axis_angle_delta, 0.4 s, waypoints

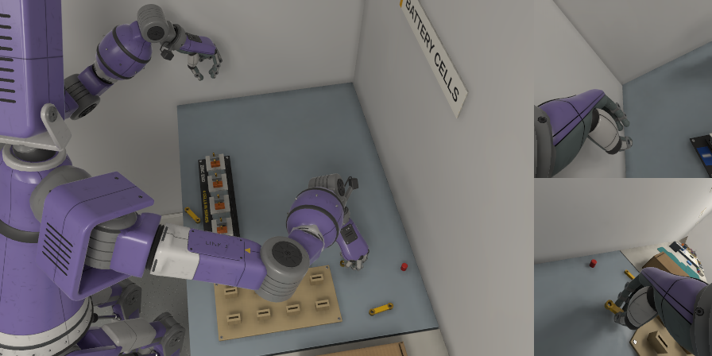R 476 -465 37, 0 0 -100, -31 -95 0, 7, tips 15 34 125, 24 56 125, 6 55 125, -10 40 60. L 595 122 241, 0 0 -100, -91 42 0, 18, tips 15 -30 124, 23 -63 126, 7 -64 125, -10 -40 66. Base. Camera -60 -689 1179, 42 39 -82, 64 -77 -4

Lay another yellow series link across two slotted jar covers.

right position: -0.8 10.6 2.4; rotation: 0.00 0.02 1.00 15.7; gripper: 0.0; thumb: 0.1 1.5 -0.4; index: -0.1 -0.6 -0.2; middle: 0.0 -0.7 -0.4; ring: 0.0 0.2 -0.4
left position: 0.0 0.0 0.0; gripper: 1.8; thumb: 0.0 0.0 0.0; index: 0.0 0.1 0.0; middle: 0.0 0.0 0.0; ring: 0.0 0.0 0.0
base: 0.0 0.0 0.0
